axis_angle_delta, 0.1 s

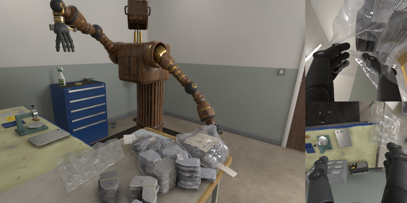R 687 7 563, -1 0 -100, 1 100 0, 126, tips 0 -75 145, 23 74 147, 0 74 147, -23 74 147. L 222 790 83, 91 33 24, 23 9 -97, 27, tips 0 22 145, 23 -22 147, 0 -23 147, -23 -23 147. Camera 1193 1117 547, -74 -61 -26, -64 77 1

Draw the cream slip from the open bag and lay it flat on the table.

right position: 0.0 0.0 0.0
left position: 0.9 0.4 0.5; rotation: -0.14 -0.99 0.00 0.7; gripper: 2.7; thumb: 0.0 0.0 0.0; index: 0.0 0.0 0.0; middle: 0.0 0.0 0.0; ring: 0.0 0.0 0.0
